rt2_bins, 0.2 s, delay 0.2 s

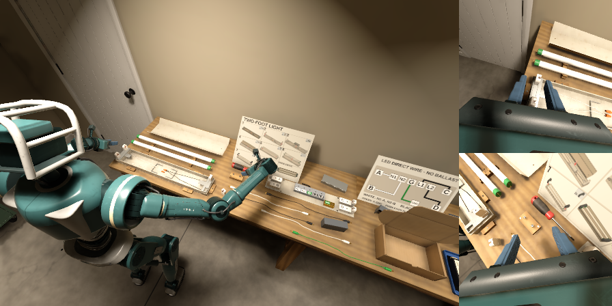R 478 -569 131, 37 45 -81, 77 -64 0, 66. L 472 256 147, 74 -6 -67, -7 -100 1, 37. Base. Camera -197 -613 1050, 64 14 -76, 23 -97 1

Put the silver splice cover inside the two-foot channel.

0 128 128 128 128 128 128 104 128 128 128 128 128 128 170 121 101 132
